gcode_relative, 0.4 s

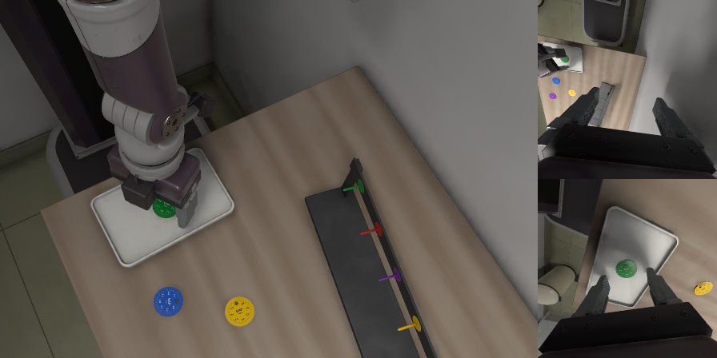R 330 -26 32, 7 -9 -99, 81 58 1, 65. L 316 269 312, 0 0 -100, 0 100 0, 94. Camera 585 -56 720, -29 24 -93, 49 87 7

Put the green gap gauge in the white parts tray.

T1 G91 G1 X-2.3 Y2.8 Z75.4 A-0.4 B0.0 C0.0 S93.7
T2 G91 G1 X0.3 Y0.0 Z-0.1
